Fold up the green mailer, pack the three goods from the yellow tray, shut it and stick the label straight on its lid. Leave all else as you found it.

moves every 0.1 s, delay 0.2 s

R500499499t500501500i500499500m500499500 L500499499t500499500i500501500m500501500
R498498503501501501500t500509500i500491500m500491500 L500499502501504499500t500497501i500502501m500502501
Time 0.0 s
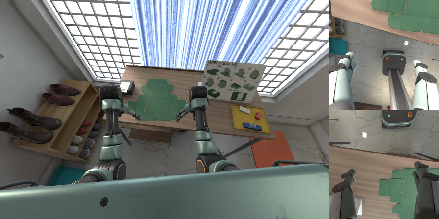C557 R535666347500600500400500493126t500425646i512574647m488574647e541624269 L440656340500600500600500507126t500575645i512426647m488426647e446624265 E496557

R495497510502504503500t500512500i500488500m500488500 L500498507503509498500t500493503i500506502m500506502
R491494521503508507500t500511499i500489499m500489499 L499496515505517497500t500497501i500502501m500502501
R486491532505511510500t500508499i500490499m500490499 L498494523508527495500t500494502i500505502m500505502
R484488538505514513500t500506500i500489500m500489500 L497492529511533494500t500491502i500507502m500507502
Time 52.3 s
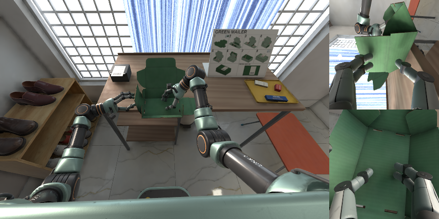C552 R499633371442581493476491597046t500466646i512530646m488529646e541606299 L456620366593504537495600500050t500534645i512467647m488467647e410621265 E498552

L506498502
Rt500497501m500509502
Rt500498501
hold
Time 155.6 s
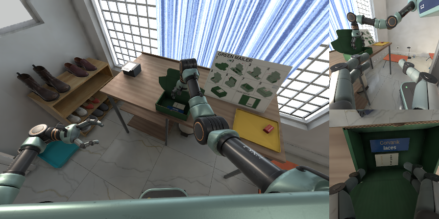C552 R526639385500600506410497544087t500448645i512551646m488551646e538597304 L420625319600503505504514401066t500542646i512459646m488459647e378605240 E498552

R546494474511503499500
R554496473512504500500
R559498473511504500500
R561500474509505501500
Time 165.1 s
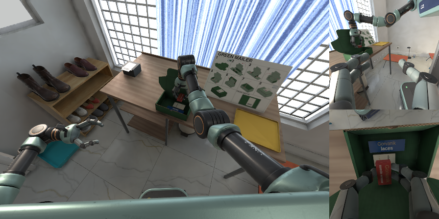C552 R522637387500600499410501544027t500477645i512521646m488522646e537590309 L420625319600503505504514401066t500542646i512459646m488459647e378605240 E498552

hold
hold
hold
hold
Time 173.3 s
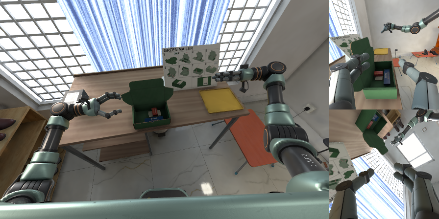C552 R561591375402517508483439422043t500469645i512529647m488529647e596594295 L441610349597503522522513403066t500542646i512459646m488459647e393614257 E498552

hold
hold
hold
hold
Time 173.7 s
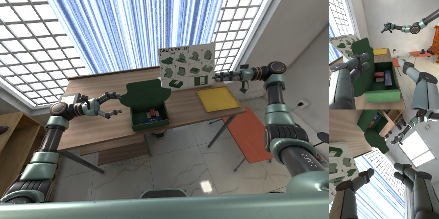C552 R561591375402517508483439422043t500469645i512529647m488529647e596595295 L441610349597503522522514403066t500542646i512459646m488459647e392614257 E498552

hold
hold
hold
hold
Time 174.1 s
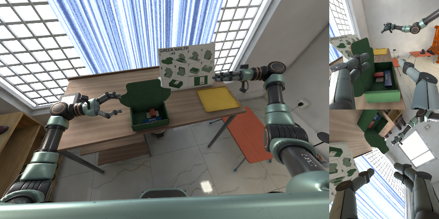C552 R561591375402517508483439422043t500469645i512529647m488529647e595594295 L441610350597503522522514403066t500542646i512459646m488459647e392614257 E498552

R500502499e499502502 L500502499e501504502
R500509499e499509502 L500509499e501510502
R500517499e499517501 L500517499e501518502
R500523499e499521501 L500523499e502522501
R500526499e498523501 L500526499e503523501
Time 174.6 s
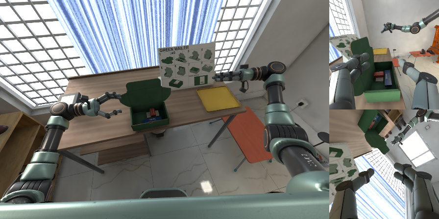C552 R561591375402517508483439422043t500469645i512529647m488529647e595594296 L441610350597503522522514403066t500542646i512459646m488459647e392614257 E498552

R499524498e498522501 L500524499e502523502
R499522498e499521501 L500522499e502522502
R500518499e499519502 L500518499e501520502
R500519499e499520502 L500519499e501521501
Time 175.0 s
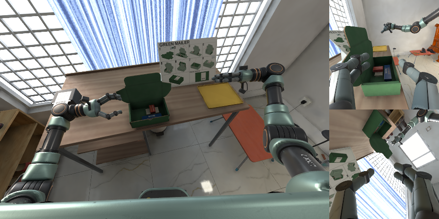C552 R561593375402517508483439422043t500469645i512529647m488529647e595595295 L441611350597503522522514403066t500542646i512459646m488459647e392615257 E498552

R500518499e499520502 L500519499e501521501
R500518499e499520501 L500518499e500521501
R500512499e500517502 L500512499e499518502
hold
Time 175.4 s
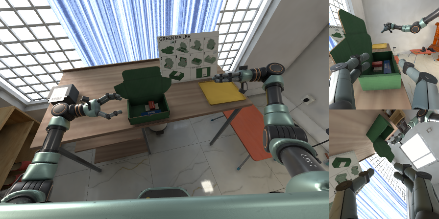C552 R561593375402517508483439422043t500469645i512529647m488529647e595595295 L441611350597503522522514403066t500542646i512459646m488459647e392615257 E498552

R500499498
hold
hold
hold
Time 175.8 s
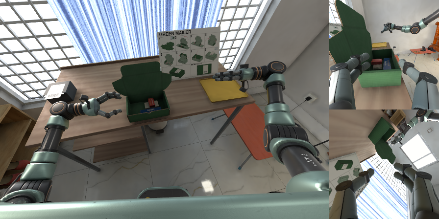C552 R561591375402517508483439422043t500469645i512529647m488529647e595594295 L441609350597503522522514403066t500542646i512459646m488459647e392614257 E498552

R492501501t500498500i500502500m500502500 L504505502t500502500i500498500m500498500
R483503503 L508509505500499500500
R471506506t500499500 L511513508m500498500
R461508509 L512515508
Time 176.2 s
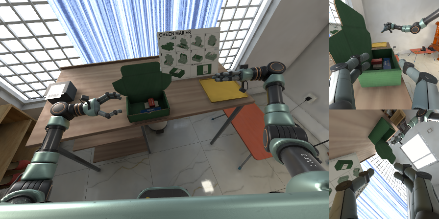C552 R560591376402517508483439422044t500469645i512530647m488530647e595595296 L441610350597503522522514403067t500542646i512459646m488459647e393615258 E498552

R454508510 L510515505
R451509510 L505514501
R450509510 L502512499
R451509510 L500513499
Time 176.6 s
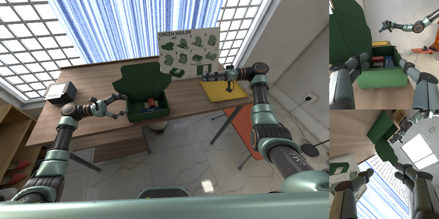C552 R544595379402517508484439422046t500468645i512531647m488531647e586599298 L446617353597503523523514404069t500544646i512457646m488458647e399618261 E498552

R454509512 L499515499
R457510512500499499500 L499516500t500503500
R467507509
R478505506 Lt500504500
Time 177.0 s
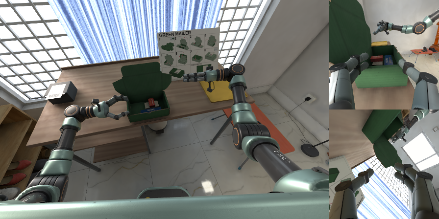C552 R523599385402517508484439422046t500468645i512531647m488531647e572601303 L447619354597501523522513403068t500541646i512457646m488456647e401618263 E498552

R489503504 Lt500504500m500502500
Lt500505500
hold
Lt500505500m500502500
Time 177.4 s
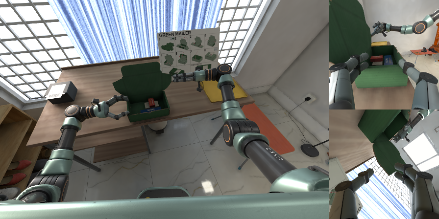C552 R512601388402517507484440422046t500468645i512531647m488531647e565600306 L447619355597501523522512403069t500542645i512457646m488456646e401618263 E498552

R500500501
Lt500506500
R500500502
R500500503 Lt500506500
hold
Lt500507500m500502501
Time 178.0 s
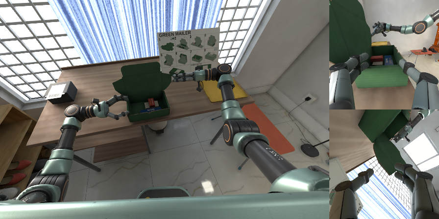C552 R513601388402518507484440422046t500468645i512531647m488531647e565599306 L447618355597501523522512403069t500543645i512457646m488457646e401618263 E498552

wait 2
R496500499
R491500498
R486501495499501500500 Lt500507500
R485501491 Lm500501500
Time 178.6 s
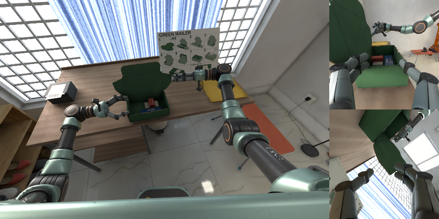C552 R512601388402518507484440422046t500468645i512531647m488531647e564599306 L447618355597501523523512403069t500543645i512457646m488457647e401618263 E498552

R490501485499501501500
R496501481499502501500
R500501476497502501500 Lt500507500
R499499475496502501500 Lm500501499
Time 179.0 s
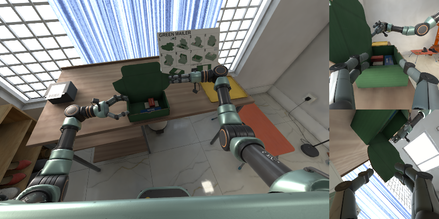C552 R507601384402517508483439423046t500468645i512531647m488531647e562605302 L447618355597501523523512403069t500544645i512457646m488458647e401618263 E498552

R493497475496502501500
R487496477496501502500 L499516498501499503500
R481496481497501502500t500503500 Lt500508500
R477496487497502501500t500504500
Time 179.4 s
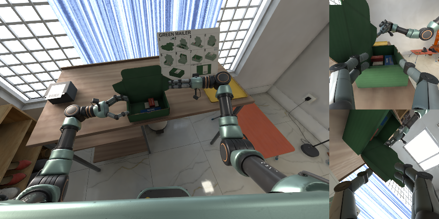C552 R506601374402517511480435426049t500465646i512531647m488531647e563614291 L447618355597501523522512403069t500544645i512457646m488458646e401618263 E498552

R474496493496502501500 Lm500501500
R473497499496502502500t500505499
R473498505496502502500
R474499511496502501500
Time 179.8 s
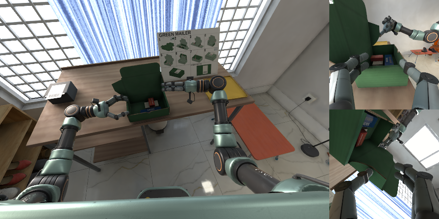C552 R497599368402516513480431430048t500466646i512531647m488531647e556618286 L447619355597501523522512403069t500544645i512457646m488457646e401618263 E498552

R477500516497502501500 L499515499m500500501
R481501518497502501500
R487501515497501501500t500500501
R492500511t500499501 Lt500508500
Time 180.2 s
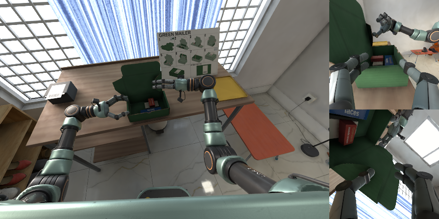C552 R487599372402514515479427435044t500470645i512531647m488531647e547616288 L447619355597501523523512403070t500544645i512457646m488457646e401618263 E498552

R496501506499501500500t500498501
Rt500497501
Lt500508500
Rt500496500
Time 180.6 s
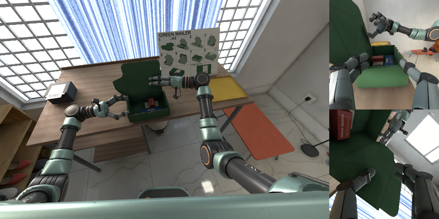C552 R483599376402514516479425437043t500471645i512531647m488531647e544614291 L447619355597501523523512403070t500544645i512457646m488457647e401618263 E498552

R500501501t500496500
R504501498t500496500
R510501494t500496501
R518500487t500496501 L499513498
R525499482 L499510498m500499499
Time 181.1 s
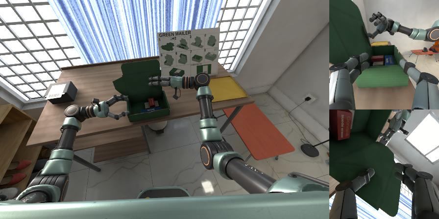C552 R483599376402514517479425437045t500469645i512531647m488531647e545614290 L447619355597501523523512403070t500544646i512457646m488458647e401618263 E498552

R529498479500499500500t500498500 L499504498
R531496478 L499498498
R531495482t500502499 L499493498
R529495486 L500488498t500501500i500502500m500501500
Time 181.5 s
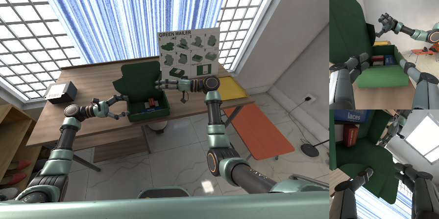C552 R493599368402514517478425437049t500465646i512531647m488531647e553619284 L447618354597502523523512403071t500545646i512457646m488458646e401618262 E498552

R524495491t500502500 L500488498t500490500i500506500m500506500
R517497494 L500491498t500484499i500510499m500510500
R508499498 L500495499t500498499i500498500m500498500
Lt500503500
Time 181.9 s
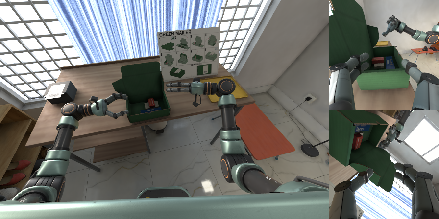C552 R505597362402514516479425437047t500467645i512531647m488531647e565621279 L447615354597503524523513404071t500547646i512459646m488459646e399617261 E498552

R500499499
Li500497500
hold
hold
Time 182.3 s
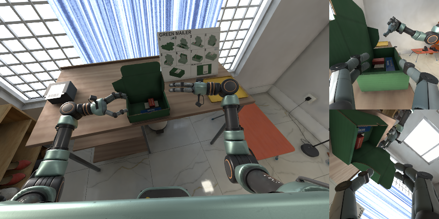C552 R507597361402514516479425437047t500467646i512531647m488531647e567620279 L447614354597503524523513404068t500543645i512459646m488458646e399617261 E498552

R501500499 L501500499
R501500498 L502500499
hold
R501499498
hold
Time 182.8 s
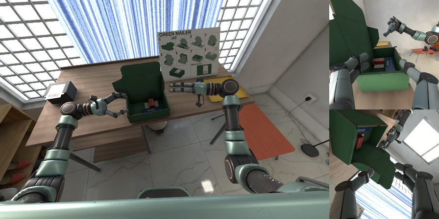C552 R508597361402514516479425437047t500467646i512531647m488531647e567620279 L447614354597503524523514404069t500544646i512457646m488457646e399617261 E498552

hold
R500501500495500500500t500493500i500508500m500507500 L497492496503499502500t500492500i500508500m500508500
R501502501487500500500t500488500i500512500m500512500 L493483493507497504500t500488500i500512500m500512500
R501504502478500500500t500490500 L488471491511495506500t500492500i500507500m500507500
R501506503470500500500 L485462492514495507500t500495499i500504500m500504500
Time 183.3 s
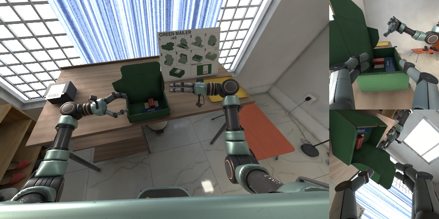C552 R508597361402515516479423439050t500466646i512533647m488533647e567620279 L446613353597504524523515404066t500542646i512459646m488459646e398617260 E498552

R502507503465499499500 L483460499515495507500t500497500i500503500m500503500
R502508504462499499500 L482462508514495507500t500496500
R502509504461500500500 L483468520512495505500t500489498i500508499m500508499
R503510504460500500500 L485475530510496504500t500498500i500502500m500501500
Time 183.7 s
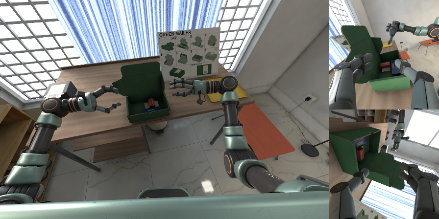C552 R508600362402520508479405475069t500456646i512543647m488543647e567618284 L440598351594508532528535411049t500533645i512467646m488467646e385610254 E498552

R503510504461499499500 L491484535507497503500t500502500m500500501
R501510504462499499500 L499491536506498502500m500499501
R500511503462499500500 L512496528505499502500
R499511503462500500500 L523498518505500503500
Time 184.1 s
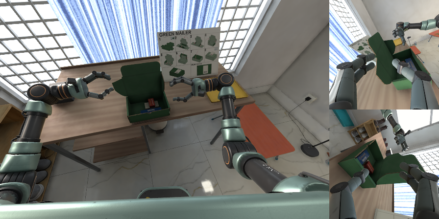C552 R509604364402521495479407532069t500456646i512543647m488543647e565613290 L434588363592509539530550419040t500528645i512471646m488471646e385606264 E498552

R497511503461500500500 L529499511506500503500
R495511503462499500500 L529499508507500503500
R493512503464499500500 L522499505506500503500
R491512503468499499500 L515498503504500502500
